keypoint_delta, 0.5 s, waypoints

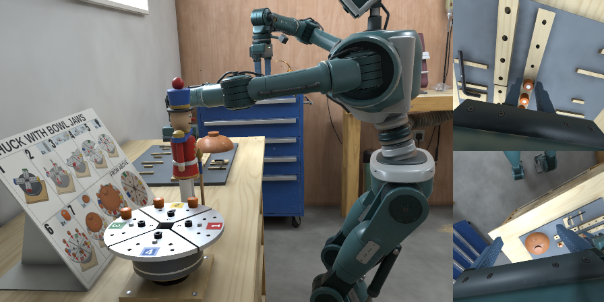R 127 120 1423, 0 100 0, -37 0 -93, 110. L -166 363 1238, -1 100 0, -99 -1 11, 28. Base. Camera 403, -1 26 97, 100 6 0

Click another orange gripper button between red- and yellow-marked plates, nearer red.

R500500500 L500487500528501497472501503 B500500500
